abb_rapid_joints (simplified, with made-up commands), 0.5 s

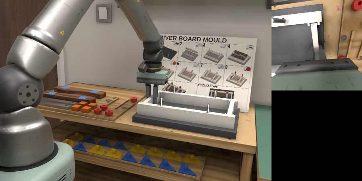R joints 21 35 4 99 -4 46 -13, 548 -163 48, 0 -1 -100, 2 100 -1, 14. Torso joints 473. Base. Camera -430 -472 375, 90 35 -27, 36 -93 2
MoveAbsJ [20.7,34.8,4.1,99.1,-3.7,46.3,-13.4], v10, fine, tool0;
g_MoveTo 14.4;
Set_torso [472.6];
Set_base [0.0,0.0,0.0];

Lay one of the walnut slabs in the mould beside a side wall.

MoveAbsJ [20.9,33.9,4.3,98.8,-3.7,47.4,-13.8], v20, fine, tool0;
g_MoveTo 25.4;
Set_base [0.0,-0.2,0.0];
